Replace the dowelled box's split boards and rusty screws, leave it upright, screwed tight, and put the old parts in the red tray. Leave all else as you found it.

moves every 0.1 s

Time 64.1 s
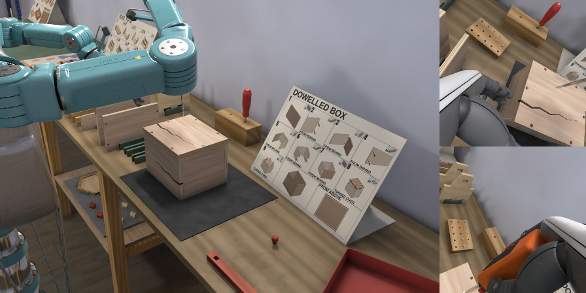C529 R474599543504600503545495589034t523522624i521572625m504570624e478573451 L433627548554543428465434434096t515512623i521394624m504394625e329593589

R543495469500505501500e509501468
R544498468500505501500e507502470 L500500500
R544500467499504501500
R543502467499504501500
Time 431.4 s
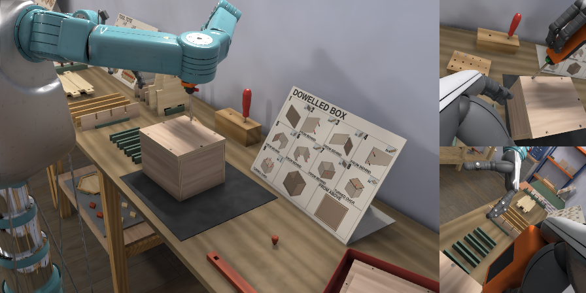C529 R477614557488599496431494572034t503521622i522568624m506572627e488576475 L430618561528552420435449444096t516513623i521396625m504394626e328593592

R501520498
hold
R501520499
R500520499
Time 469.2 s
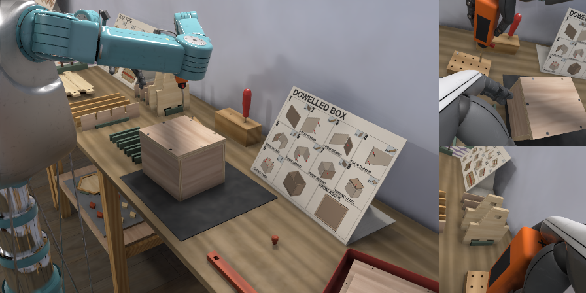C529 R467626602483598507515495599032t497522621i522567624m505573627e482584502 L430619561528552419435449444096t516513623i521396625m504394626e328593592

R507510527500519500500
R507510527500519499500
R507510527500519499500
R507510527500519499500
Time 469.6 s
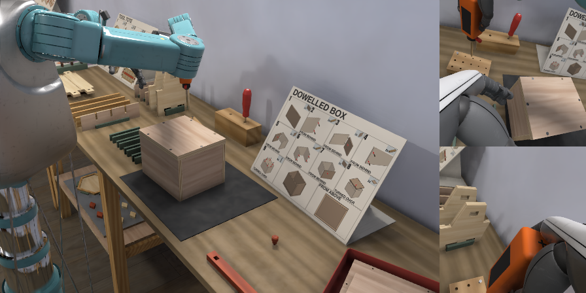C529 R470631613486598511541496591032t497522621i522567624m505573627e476587513 L430619561528552419435449444096t516513623i521396625m504394626e328593592

R507510527500520499500t512534490e480501529
R507511527500520499500e477499530
R508512527500519499500
R507514525500518499500
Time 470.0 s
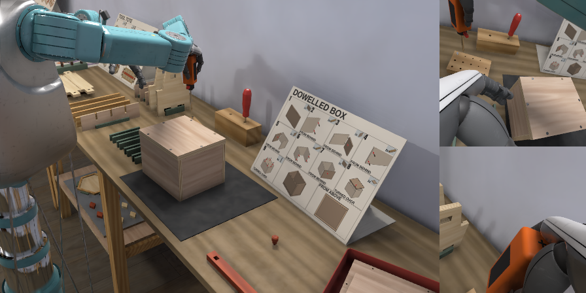C529 R473636625489598514565496576033t497522621i522567624m505573627e466587526 L430618561528552419435449444096t516513623i521396625m504394626e328593592

R504512516500512499500
R501509506
R500505500
R500502499
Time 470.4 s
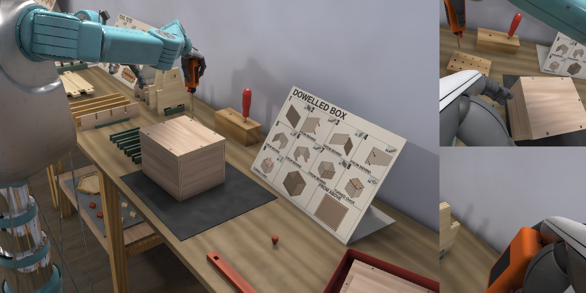C529 R474641629491598515573496569032t497522621i522567624m505573627e460588531 L430619561528552419435449444096t516513623i521396625m504394626e328593592

hold
R500500500
hold
hold
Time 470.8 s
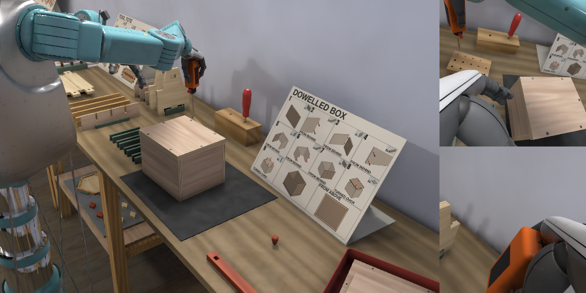C529 R474641629491598515573496569032t497522621i522567624m505573627e460588531 L430619561528552419435449444096t516513623i521396625m504394626e328593592

hold
hold
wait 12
Rt513534490m500480493
hold
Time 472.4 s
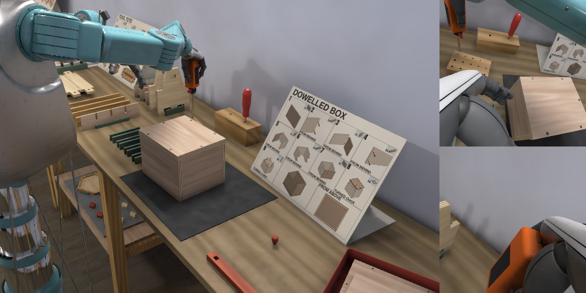C529 R474641629491598515573496569033t497522621i522567624m505573627e460588531 L430619561528552419435449444096t516513623i521396625m504394626e328593592

hold
hold
hold
hold
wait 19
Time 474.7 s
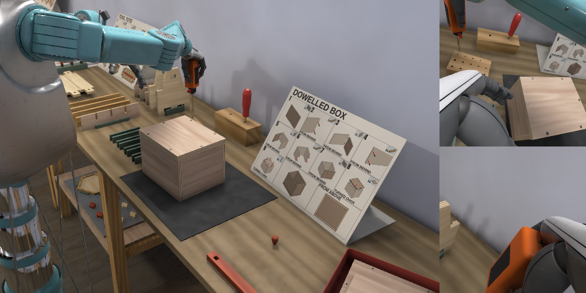C529 R474641629491598515573496569033t498522621i522568624m505572627e460588531 L430619561528552419435449444096t516513623i521396625m504394626e328593592

hold
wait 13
R500499500502500502500
R500500501504500503500
R500502500
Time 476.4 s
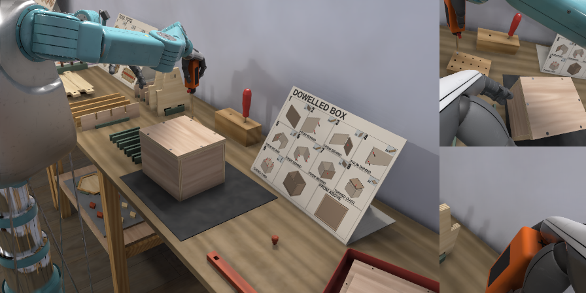C529 R474641629489598518573495568033t498522621i522568624m505572627e461589530 L430619561528552419435449444096t516513623i521396625m504394626e328593592

R500502500
R500501500
hold
hold
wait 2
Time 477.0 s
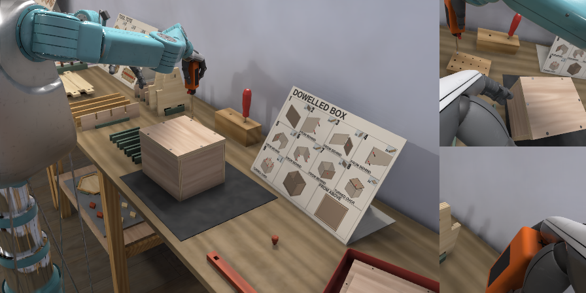C529 R474642629489598518573495569033t498522621i522568624m505572627e461590530 L430619561528552419435449444096t516513623i521396625m504394626e328593592

hold
hold
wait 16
Rt511534490i499484494
hold
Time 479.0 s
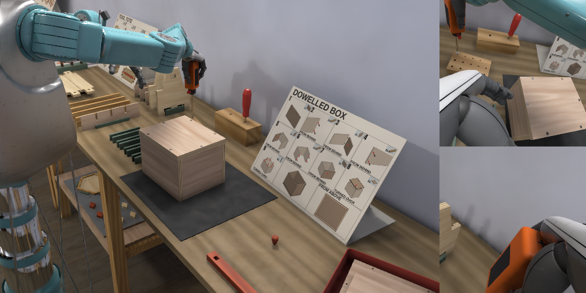C529 R474642629489598518573495569033t498522621i522567624m505572627e461590530 L430619561528552419435449444096t516513623i521396625m504394626e328593592

hold
hold
hold
hold
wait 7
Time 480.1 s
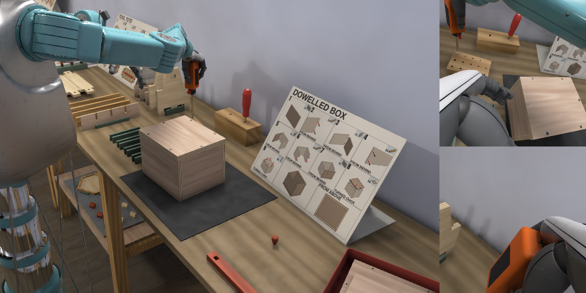C529 R474642629489598518573495569032t497522621i522567624m505572627e461590530 L430619561528552419435449444096t516513623i521396625m504394626e328593592

Rt513533491i498484495
hold
hold
hold
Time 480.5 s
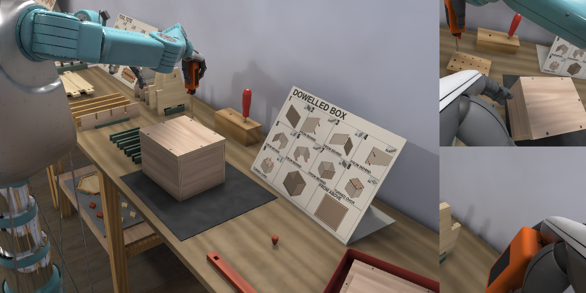C529 R474642629489598518573495569033t498522621i521568624m505572627e461590530 L430619561528552419435449444096t516513623i521396625m504394626e328593592

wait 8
Rt511534490m500481493
hold
hold
hold
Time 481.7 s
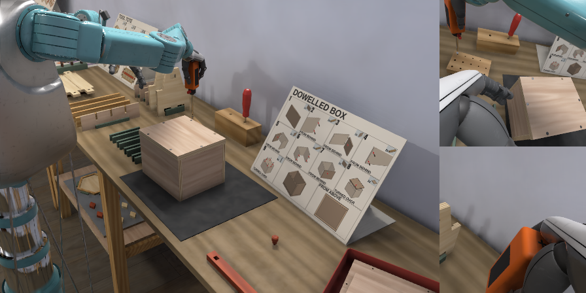C529 R474642629489598518573495569033t497522621i521567624m506572627e461590530 L430619561528552419435449444096t516513623i521396625m504394626e328593592

hold
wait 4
R500501501
R500503501
R499505500
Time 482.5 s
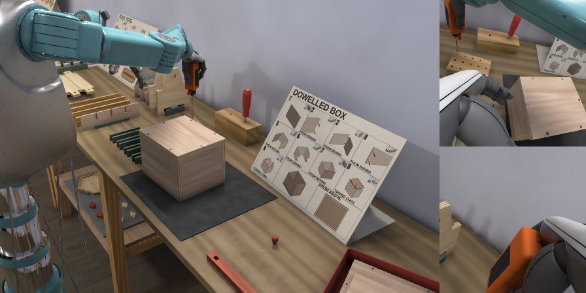C529 R474643630489598519573495569033t497522621i521567624m506572627e460590530 L430619561528552419435449444096t516513623i521396625m504394626e328593592

R500504500
R500503501
hold
R499501499
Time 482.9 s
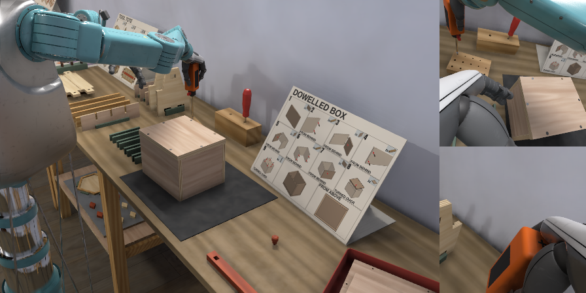C529 R474644630489598518573495569033t497522621i521567624m506572627e459590531 L430618561528552419435449444096t516513623i521396625m504394626e328593592

R499501498
R501501498
R502501499
R501502500
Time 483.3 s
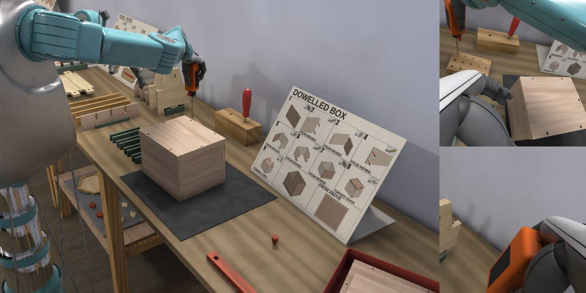C529 R475644629489598519573495569033t497522621i521567624m506572627e460591530 L430618561528552419435449444096t516513623i521396625m504394626e328593592

hold
R499504501
R499505501
R500505500
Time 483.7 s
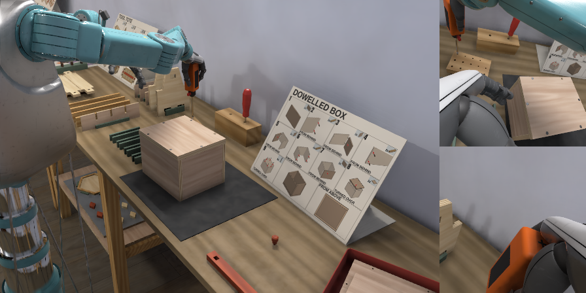C529 R474645629489598518573495569033t497522621i521567624m506572627e459591531 L430618561528552419435449444096t516513623i521396625m504394626e328593592

hold
R500499500500500501500
R500494499
R500489500
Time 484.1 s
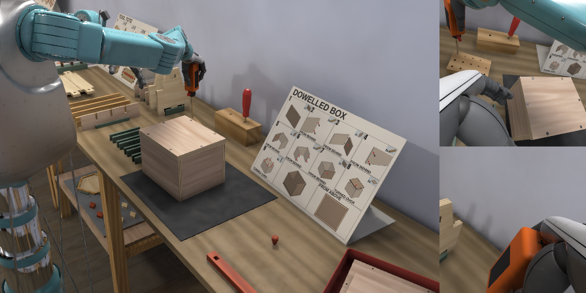C529 R474644629488598518573496569033t497522621i521567624m506572627e460591530 L430619561528552419435449444096t516513623i521396625m504394626e328593592

R500484501
R500478500
R500474500
R500481500
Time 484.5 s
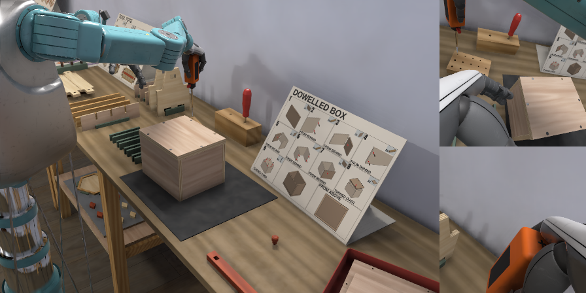C529 R474635629488598519573496569033t497522621i521567624m506572627e462588530 L430618561528552419435449444096t516513623i521396625m504394626e328593592

hold
hold
hold
hold
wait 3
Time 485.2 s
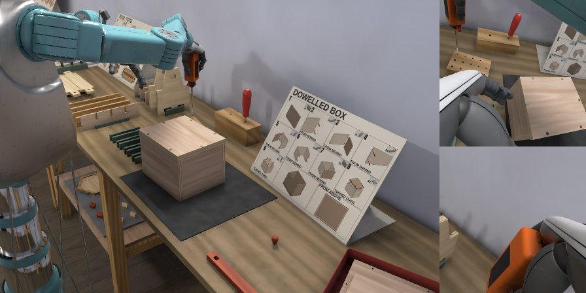C529 R474635629488598519573496569033t497522621i521567624m506572627e462587530 L430619561528552419435449444096t516513623i521396625m504394626e328593592

hold
Rt513533491i499483494
hold
hold
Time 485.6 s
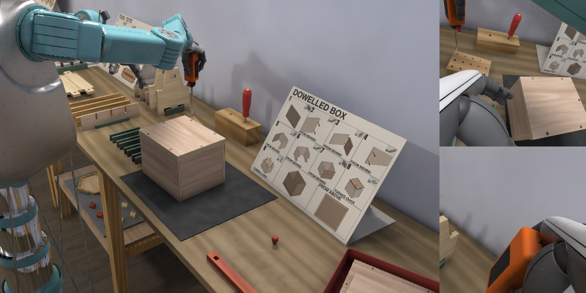C529 R474635629488598519573496569033t498522621i521567624m506572627e462587530 L430619561528552419435449444096t516513623i521396625m504394626e328593592

hold
hold
hold
hold
hold
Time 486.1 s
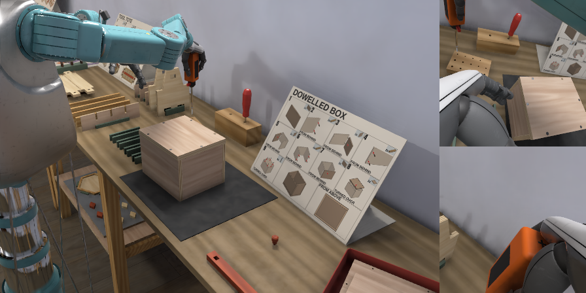C529 R474635629488598519573496569033t498522621i521567624m506572627e462587530 L430619561528552419435449444096t516513623i521396625m504394626e328593592

hold
hold
hold
hold
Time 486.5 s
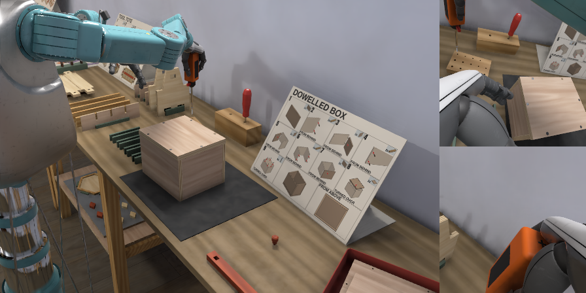C529 R474635629488598519573496569033t498522621i521567624m506572627e462587530 L430619561528552419435449444096t516513623i521396625m504394626e328593592

hold
hold
hold
hold
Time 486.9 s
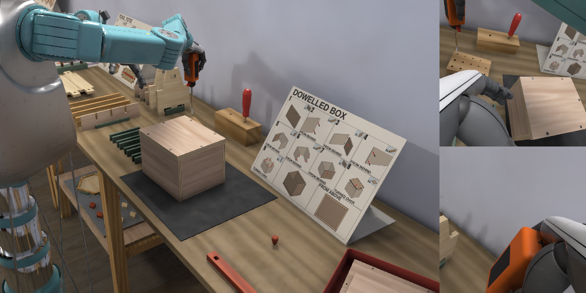C529 R474635629488598519573496569033t498522621i521567624m506572627e462587530 L430619561528552419435449444096t516513623i521396625m504394626e328593592

hold
hold
hold
hold
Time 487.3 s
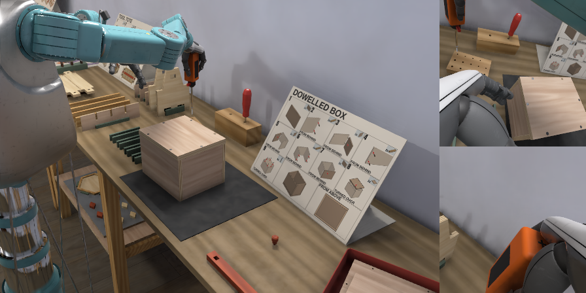C529 R474635629488598519573496569033t498522621i521567624m506572627e462587530 L430619561528552419435449444096t516513623i521396625m504394626e328593592

hold
hold
R501498497500498500500
R505491482500492500500e522497480
